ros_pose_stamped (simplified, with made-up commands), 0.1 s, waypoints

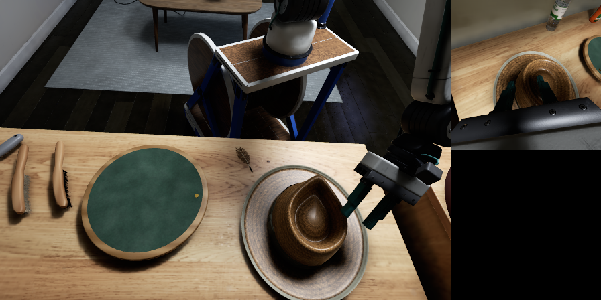R 827 -285 149, 28 -64 -71, -71 -64 29, 45. Camera 830 -622 599, -48 30 -82, 46 89 6
pose: {position: {x: 0.8268, y: -0.2846, z: 0.1489}, orientation: {x: 0.865, y: -0.329, z: 0.266, w: 0.269}}
gripper: {position: 0.0445}

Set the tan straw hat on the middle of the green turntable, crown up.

pose: {position: {x: 0.8292, y: -0.2895, z: 0.1359}, orientation: {x: 0.859, y: -0.321, z: 0.286, w: 0.276}}
gripper: {position: 0.0443}
